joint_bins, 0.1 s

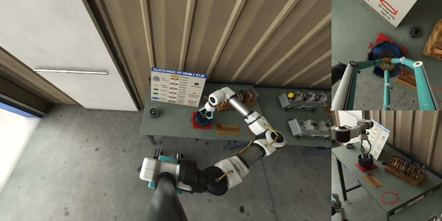R joints 85 55 -91 98 -96 86 -55, 511 -251 151, 2 -3 -100, 13 -99 4, 32, tips 0 -20 199, 21 11 200, -21 13 200. Torso joints 463. Base. Camera 39 2 1116, 42 9 -91, 20 -98 -1

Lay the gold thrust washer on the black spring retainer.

127 127 124 127 127 123 128 25 128 128 128 128 128 128 128 128 128 128 128 128 128
